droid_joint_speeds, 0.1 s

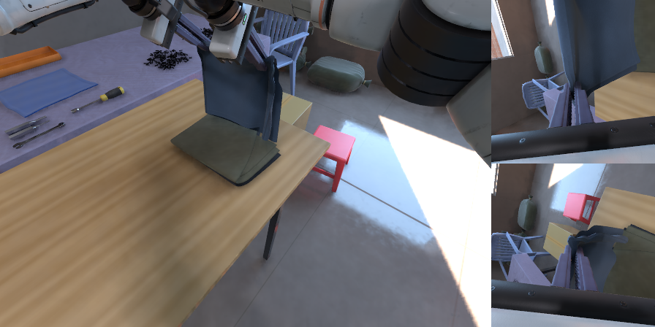R joints 108 -15 -102 42 -110 91 168, 665 -9 273, 56 -38 -73, -69 26 -67, 8. L joints 104 26 -103 50 -64 45 -106, 773 152 273, 63 -42 -66, -54 37 -75, 7. Torso joints 312. Base. Head 3 49. Camera 147 4 497, 65 3 -76, 5 -100 0

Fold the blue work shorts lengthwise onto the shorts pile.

[-0.03, 0.06, -0.12, 0.01, -0.16, -0.16, -0.02, 0.95, -0.19, -0.22, 0.19, -0.38, 0.09, -0.16, -0.25, 0.97, 0.000, 0.000, 0.000, 0.00, 0.00, 0.00]
